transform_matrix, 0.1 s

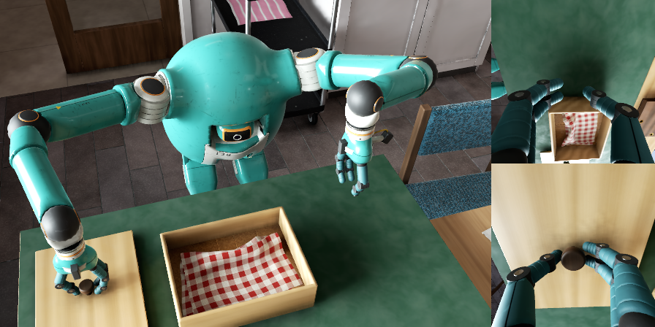R 518 -467 36, 1 0 -100, 0 100 0, 29, tips 0 -24 145, 12 22 146, -12 23 147. L 522 167 202, 7 0 -100, 100 -1 7, 30, tips 0 24 146, 12 -23 147, -12 -23 147. Base. Camera 1227 -292 1072, -68 20 -71, 28 96 0
right matrix: -1.000 0.001 0.008 0.518 0.001 1.000 0.000 -0.467 -0.008 0.000 -1.000 0.036; gripper: 0.029; thumb: 0.000 -0.024 0.145; index: 0.012 0.022 0.146; middle: -0.012 0.023 0.147
left matrix: 0.008 0.997 0.075 0.522 1.000 -0.008 -0.001 0.167 0.000 0.075 -0.997 0.202; gripper: 0.030; thumb: 0.000 0.024 0.146; index: 0.012 -0.023 0.147; middle: -0.012 -0.023 0.147
base: 0.000 0.000 0.000

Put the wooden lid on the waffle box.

right gripper: 0.021; thumb: 0.000 -0.021 0.145; index: 0.012 0.017 0.146; middle: -0.012 0.018 0.147
